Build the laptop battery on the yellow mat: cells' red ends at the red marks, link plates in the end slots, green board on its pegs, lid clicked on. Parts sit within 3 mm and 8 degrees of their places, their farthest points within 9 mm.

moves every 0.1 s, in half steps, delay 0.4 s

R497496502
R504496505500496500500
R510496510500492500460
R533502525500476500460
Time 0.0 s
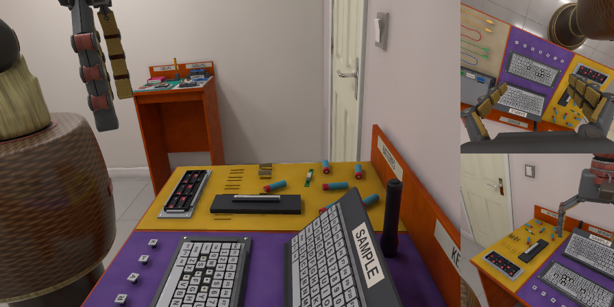C523 R464521349499600501475499597132e399396409

R562508544499456498460
R585526559499442498500
R599550567500434500460
R601570570502430499460
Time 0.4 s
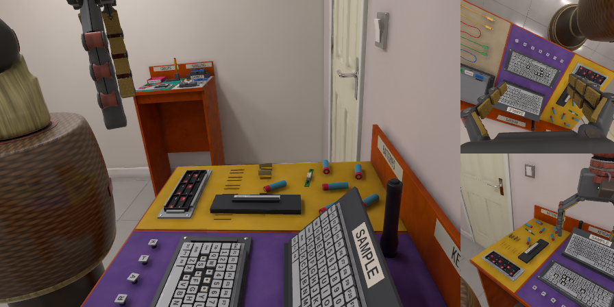C523 R466521350499600501470499595132e399397409

R603580569500428497460
R601584570500428497465
R599584571500428497500
R601584570500428497500
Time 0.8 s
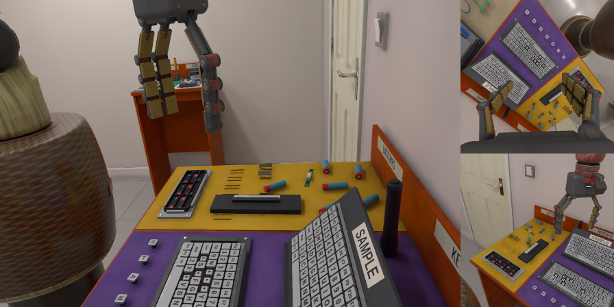C523 R486530363498600500431499572105e410400409

R602584571502428496500
R600584568502430496500
R596580566500432497500
R585574559500440497500
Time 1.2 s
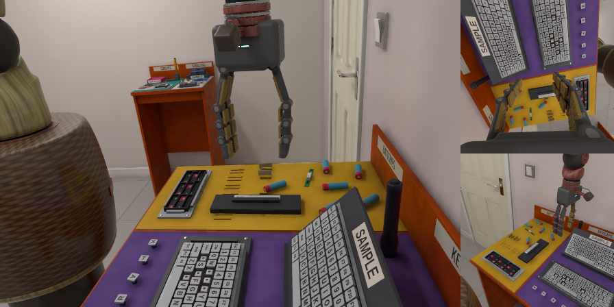C523 R508549378498600499403498526068e430412409

R572564551501448494500
R556548539501460494500
R537532527500472497500
R522518516500482497500
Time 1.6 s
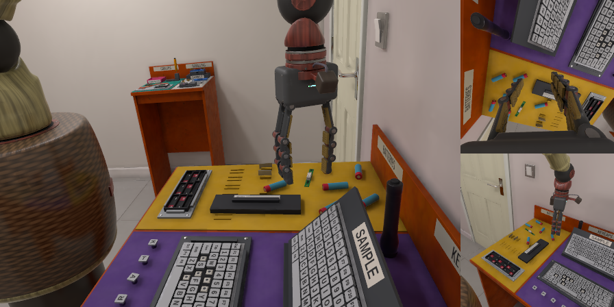C523 R530567392498600500403498474066e451428412

R510508507500492497500
hold
hold
hold
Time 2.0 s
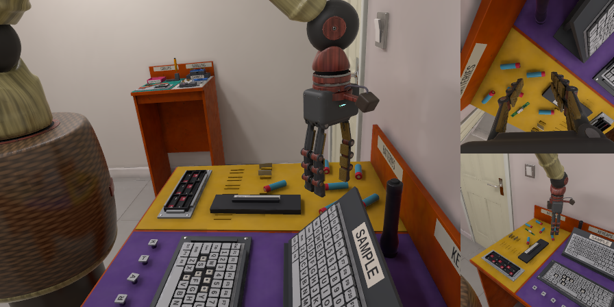C523 R542578400499600500414499449066e461440416

hold
hold
R497494502
hold
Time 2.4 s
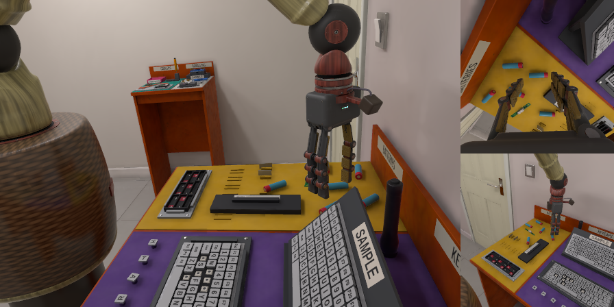C523 R543579400500600500415500447066e462442416

R496494501500498500500
hold
hold
R498496501
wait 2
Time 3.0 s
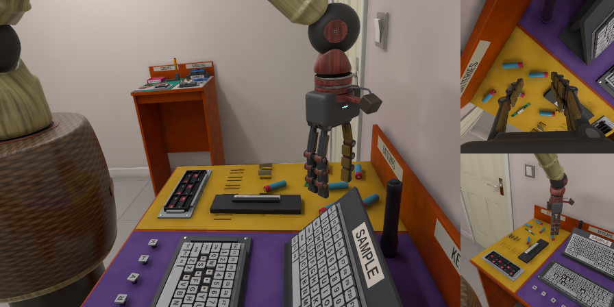C523 R542578400500600500415500447066e462442416

R497502502
R496510501
R494526499500502500500
R494538499
R494542499
R497534500499500498483
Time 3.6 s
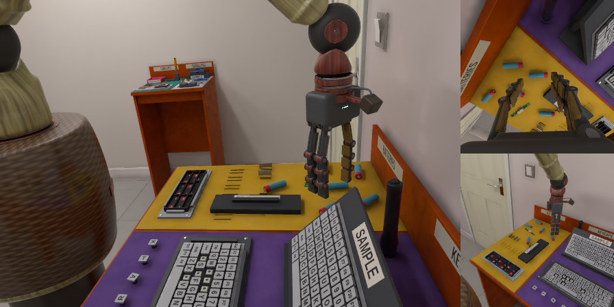C523 R542579400500600500416500446066e462442416

R498518501
R497504502
hold
R496496501
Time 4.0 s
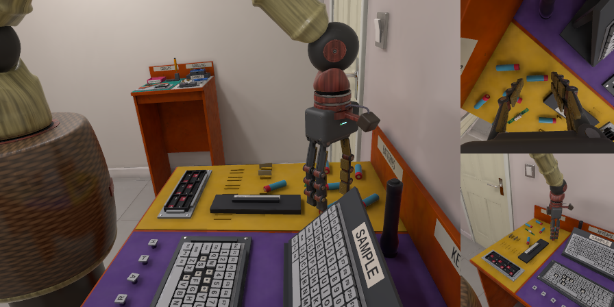C523 R542587400499600500415500447066e465447415

hold
hold
hold
hold
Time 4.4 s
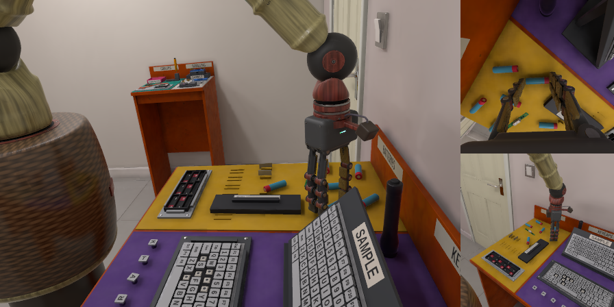C523 R542590400500600500415500447056e465448415

R498490501
R497478502
R491458504500506500500
R478444507500516500500
R448448513500542500500
R415464520500568500500
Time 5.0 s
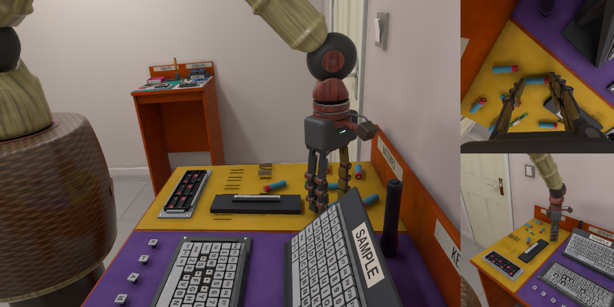C523 R542589400500600500415500447055e465448415

R390482526503588500500
R378492530503598500500
R373498529501602502500
R374498531501604502500
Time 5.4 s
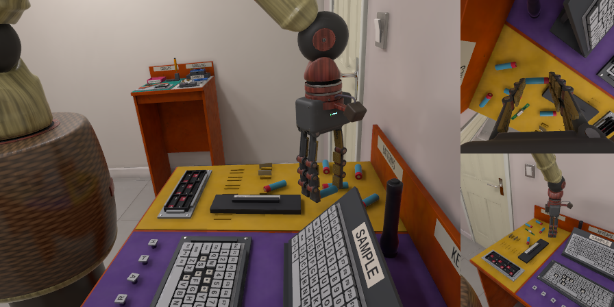C523 R536580401500600500408500462055e459439416

R374498531502604503500
R374498531502604503500
R378498530501600502500
R383498529501596502500
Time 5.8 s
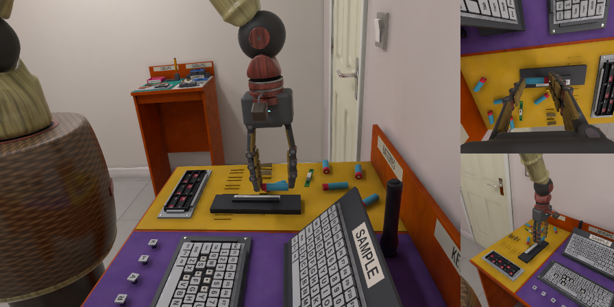C523 R511578407501600500405501531055e446425419

R396500524501584502500
R415504520501570502500
R439510515501550502500
R459514508501534502500
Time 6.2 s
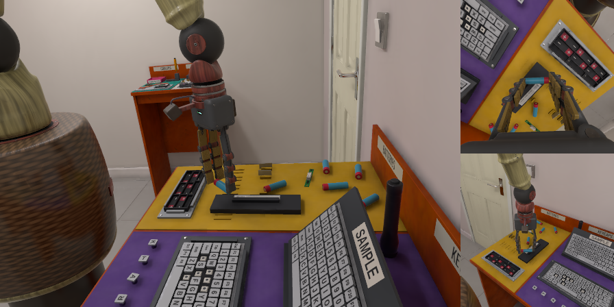C523 R484578414501600499455501589055e433417423

R476512505501520502500
R488504501
R494500499500502500500
R497498500
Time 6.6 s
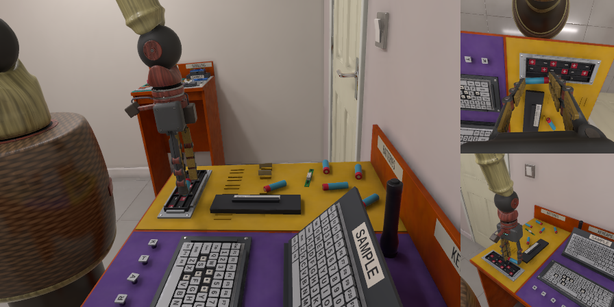C523 R465579418501600499506501600055e426413425

hold
hold
hold
hold
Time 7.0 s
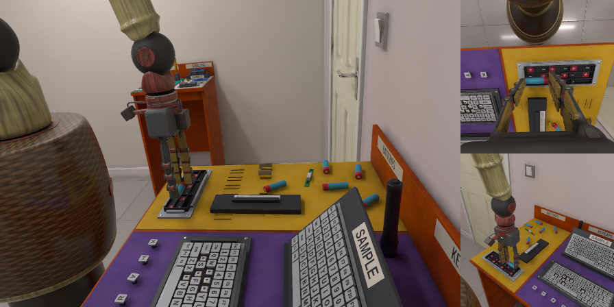C523 R462582419500600500516500599055e426414425

hold
R497500500
R496506501
R496516501
R497522500502500499510
R497518500502500499507
R497508500
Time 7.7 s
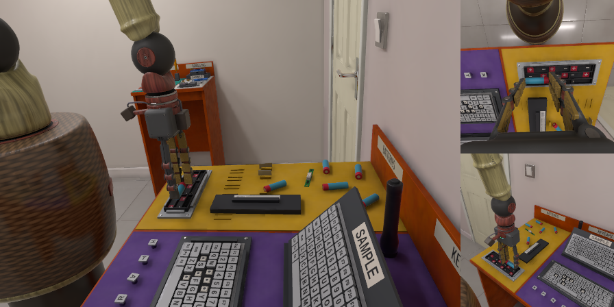C523 R462582419500600500516500599055e426414425

hold
hold
hold
R500498500
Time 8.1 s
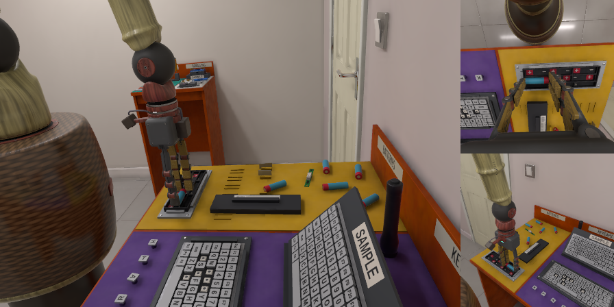C523 R462586419500600500516500599055e430417424

hold
hold
hold
R497490500
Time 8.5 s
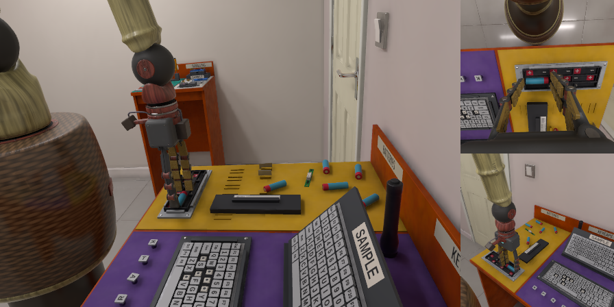C523 R461587419500600500516500599062e430417424

R504480499500496500504
R527468500500484500500
R554460503500470500500
R587470503500452500500
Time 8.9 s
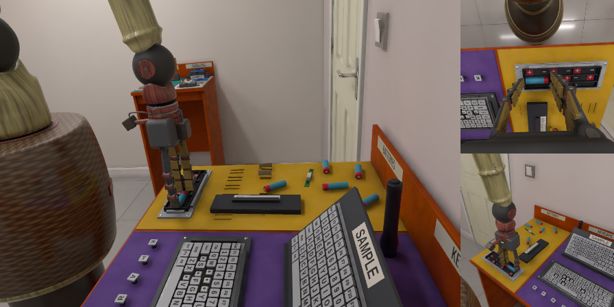C523 R462587419500600500516500599062e430418424

R611484505498436501500
R622494504498430501500
R624496503499430498500
R622496504500430497500
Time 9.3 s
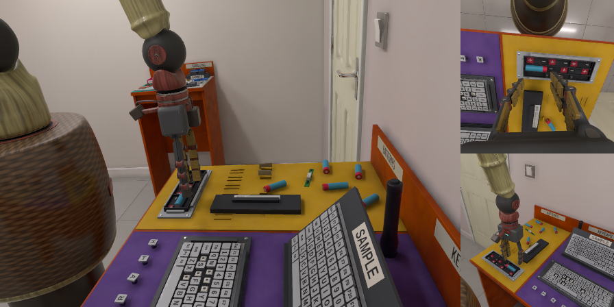C523 R470580419500600500499500600063e428415425

R622494504500430497500
R624494503500430497500
R622496504499430498500
R618498505499432498500
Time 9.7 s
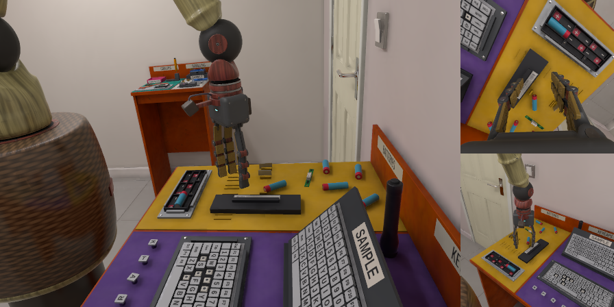C523 R498580420499600500449500586066e439421426

R612496504500436497500
R597498503500444497500
R578500502499454496500
R557508503499466496500
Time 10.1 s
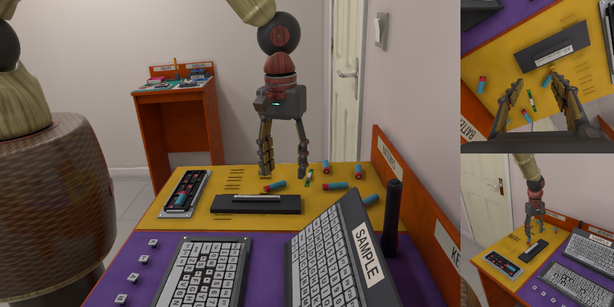C523 R525579421499600500412499547066e453431427

R538512502500478497500
R520510503500488497500
R508504501499494498500
hold
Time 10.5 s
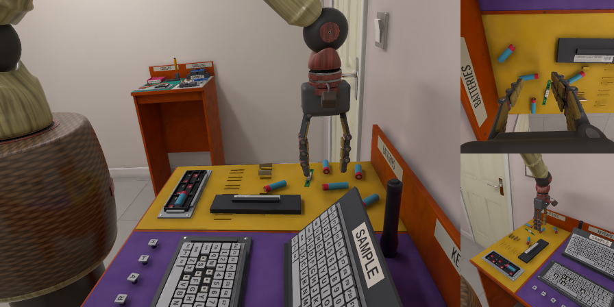C523 R546580421499600500400499510066e463442427

hold
hold
hold
hold
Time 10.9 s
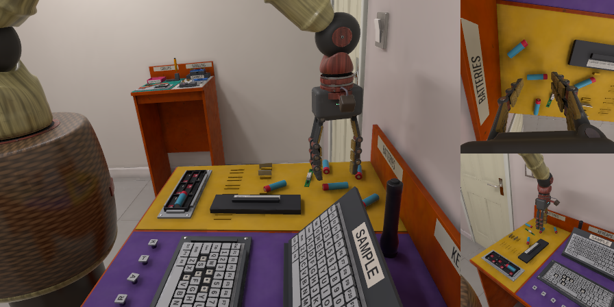C523 R550583421499600500400499501066e467448427

hold
R497504500
R497512500
R496524501
R498528501502500499482
R497520502
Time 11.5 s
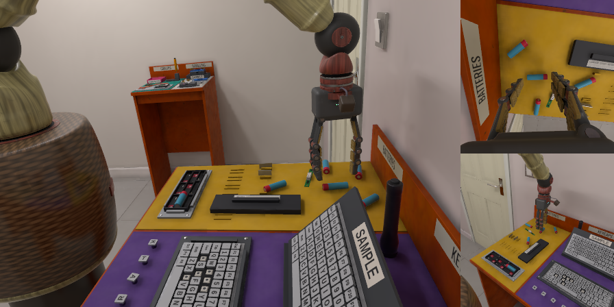C523 R550583421500600500400500501066e467448427

R498506501
hold
hold
hold
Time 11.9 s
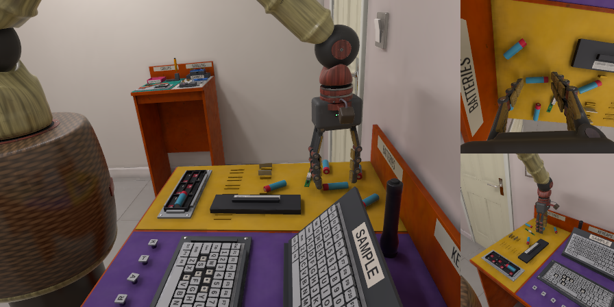C523 R550589421500600500400500501066e469451427

hold
hold
hold
R497488500500502500504
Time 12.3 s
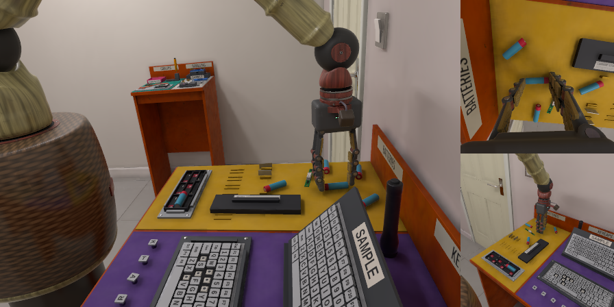C523 R550589421500600500400500501055e469452427

R496478501
R488458504500504500500
R474446509500512500500
R446452517500530500500
R419466528498546501500
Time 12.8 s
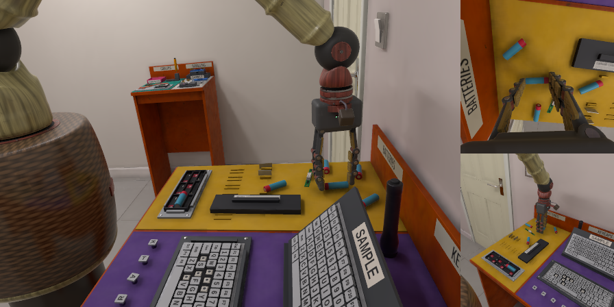C523 R550588421500600500400500502055e469451427

R400482533498556501500
R393492537501562502500
R387500536502566503500
R387498536501566502500
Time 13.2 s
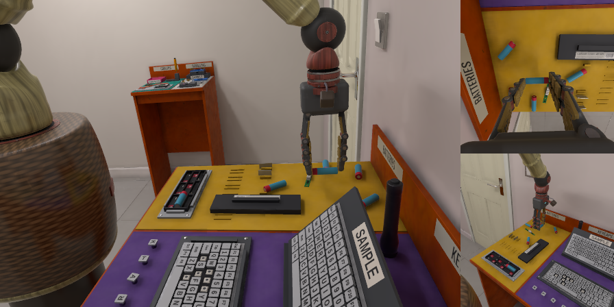C523 R542579423501600500402501518055e463442428

R388498537501564502500
R387498536501564502500
R387498536501566502500
R389498535501566502500
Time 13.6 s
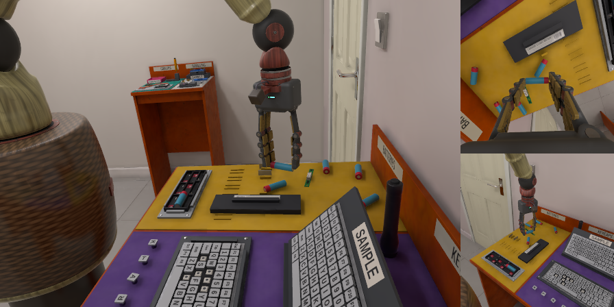C523 R519578431501600500421501561055e451429432

R392498535504562502500
R398498533504560502500
R411500528501552502500
R427504522501544502500
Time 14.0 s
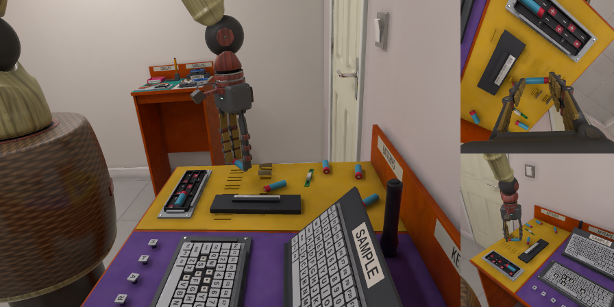C523 R494578439501600499460501591055e439420436

R445510516501532502500
R464514512501522502500
R479510505501512502500
R490506500
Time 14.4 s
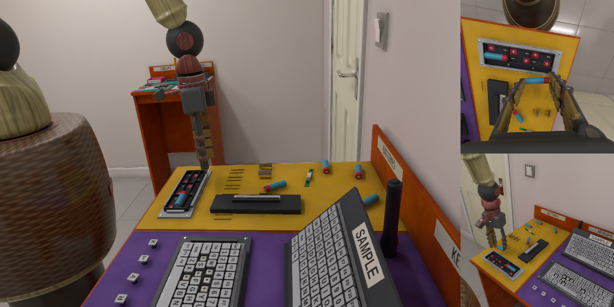C523 R473578446501600499501501600055e429415440

R496500498500502500500
hold
hold
hold
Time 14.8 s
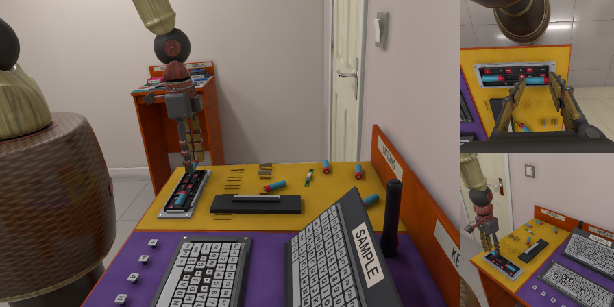C523 R467581448500600500515500599055e427415442

hold
hold
R499498498
hold
R498498497
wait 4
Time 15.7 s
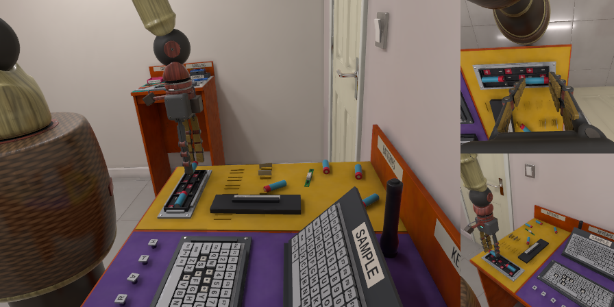C523 R466582448500600500516500599055e427415442

hold
R499500498
R500506497
R499516496
R499522496502498499510
R499516498502498499506
R497508500
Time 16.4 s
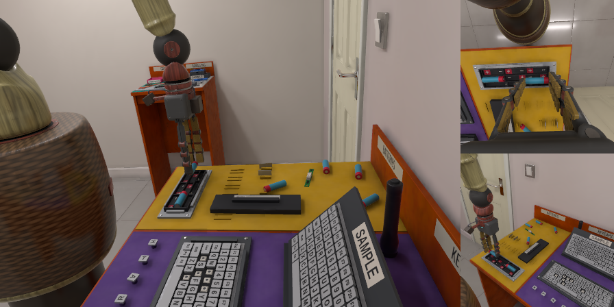C523 R466582448500600500516500599055e428415442

hold
hold
R499498498
hold
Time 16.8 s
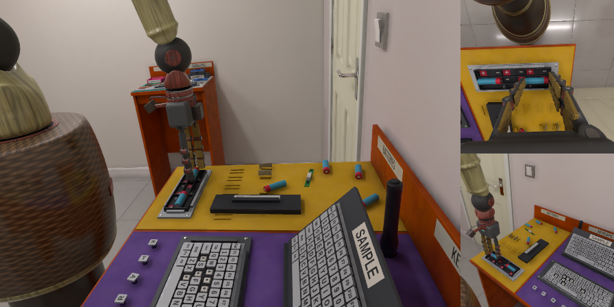C523 R467586448500600500515500599055e431418442

hold
hold
R499488498
R503480498500500500504
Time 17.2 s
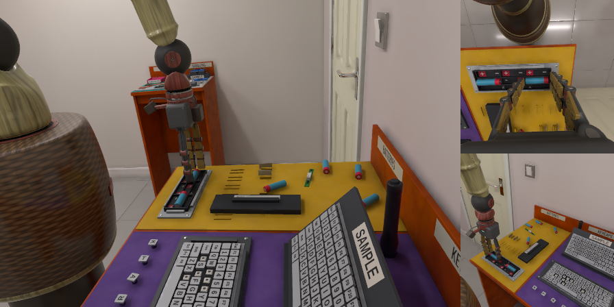C523 R466587448500600500515500599061e431419442

R520468497500502500500
R545460497
R580468498500502500500
R606484499
R620494498500502500500
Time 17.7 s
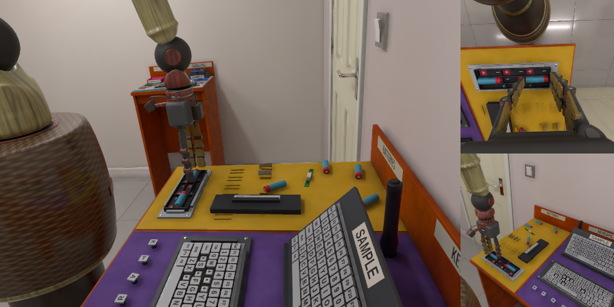C523 R467585448500600500515500599061e430417442

R622496497
R619496497499504498500
R619494497
R620494498500502497500
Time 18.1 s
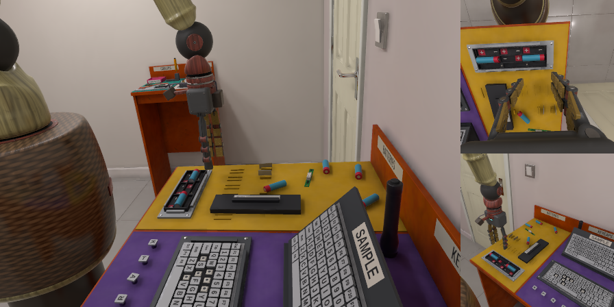C523 R483579448500600500516500599065e434418441

R620496498500502497500
R618498498
R610498498500502497500
R595498497
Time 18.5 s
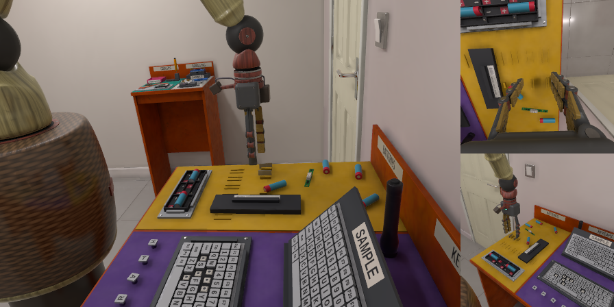C523 R510579447499600500518501598065e447426441

R578500498500502497500
R556506499
R537512500500502497500
R518510501
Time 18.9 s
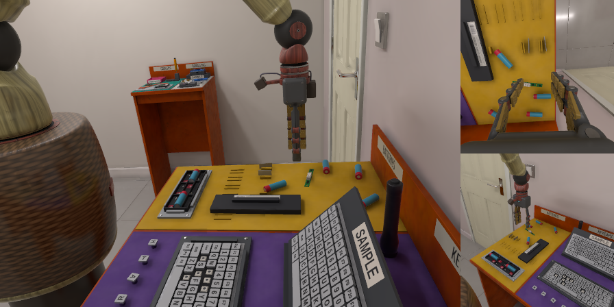C523 R536580447499600500520500598065e459438441

R507504500
R500500500
hold
R498496501500500500500
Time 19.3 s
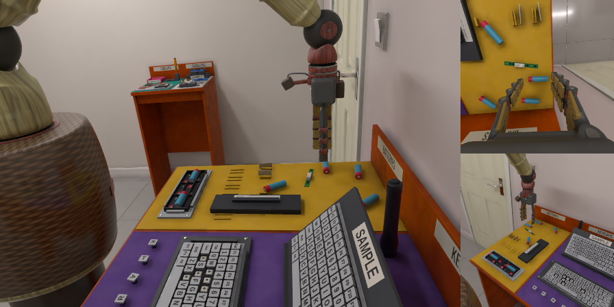C523 R550582447499600500521500598065e467447440

hold
hold
hold
hold
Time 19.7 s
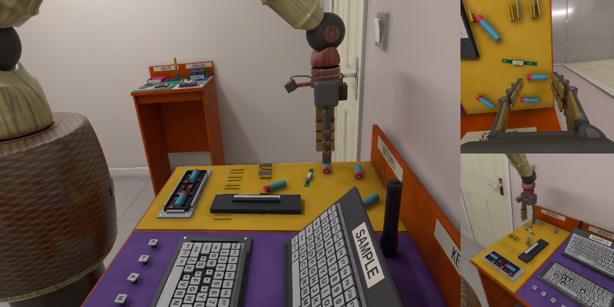C523 R551583447500600500521500598065e467449440

R496496501
hold
hold
R497496500
hold
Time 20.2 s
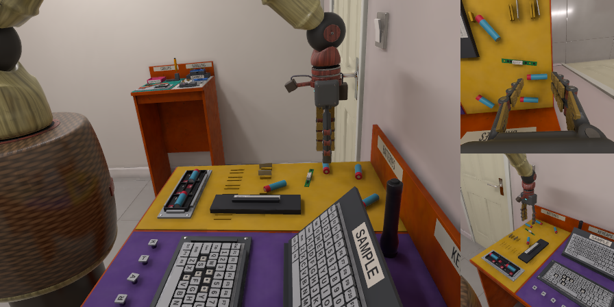C523 R552583447500600500521500598065e467449440

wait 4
R499504498
R499512498
R499524498
R500530500500500500483
R497522500
R498506501
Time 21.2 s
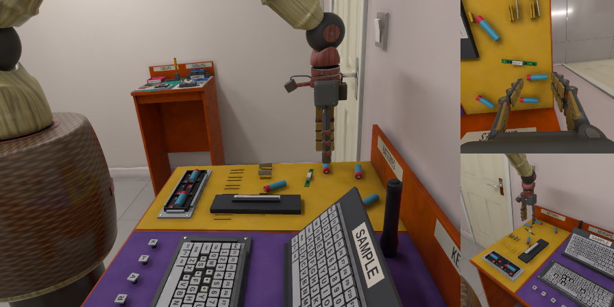C523 R551583447500600500521500598065e467449440

hold
hold
hold
hold
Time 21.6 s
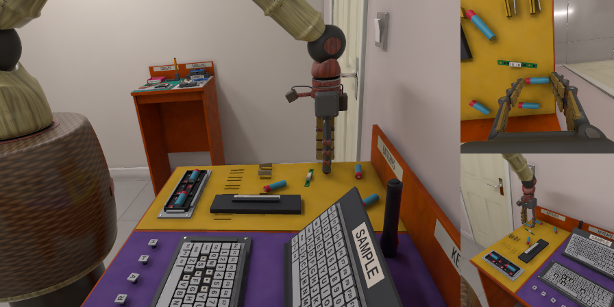C523 R552589447499600500521500598065e469453441

hold
hold
R499488498500500500504
R497478500
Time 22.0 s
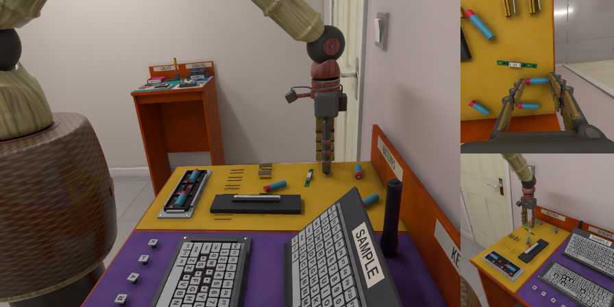C523 R551589447500600500521500598055e469453441

R490458500
R473446500
R443450500500498500500
R412466502
R391484503
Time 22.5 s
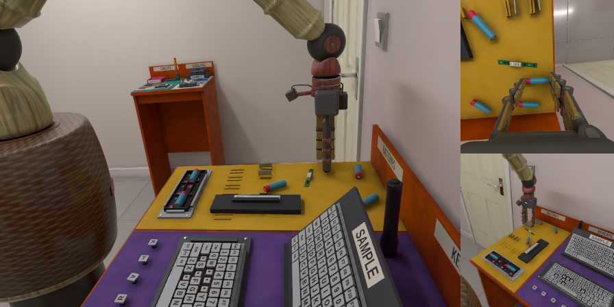C523 R552588447500600500521500598055e469452440

R384494504500498500500
R380498502
R380498502500498503500
R380498502
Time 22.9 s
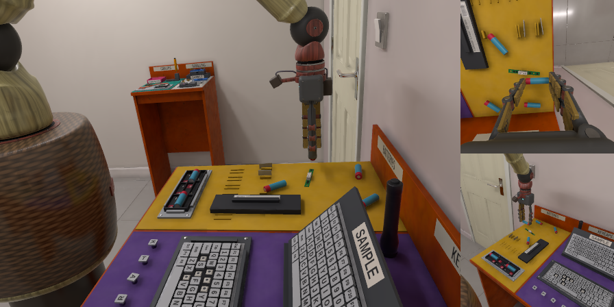C523 R540578447501600500520500598055e460439440

R381498503500498503500
R381498503
R380498502500498503500
R382498502501496502500
